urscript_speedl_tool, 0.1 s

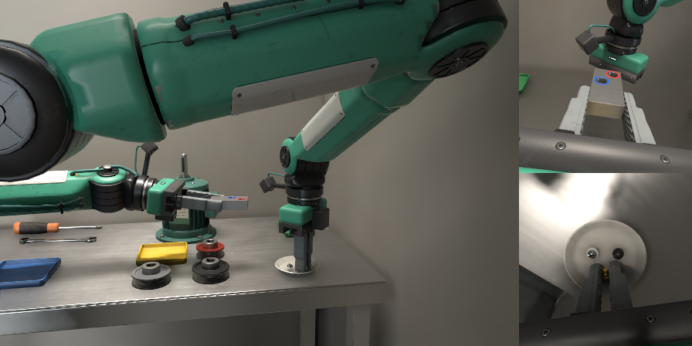R 83 309 744, 0 100 0, 53 0 85, 10. L -83 195 771, 99 13 -1, -1 0 -100, 36. Camera 327, 0 18 98, 100 0 0

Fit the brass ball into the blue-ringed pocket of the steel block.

speedl(in_tool([-0.001, -0.005, -0.036, 0.02, 0.01, 0.00]), a=5) # right
rq_move(255) # right
speedl(in_tool([0.000, 0.000, 0.000, 0.00, 0.00, 0.00]), a=5) # left
rq_move(252) # left
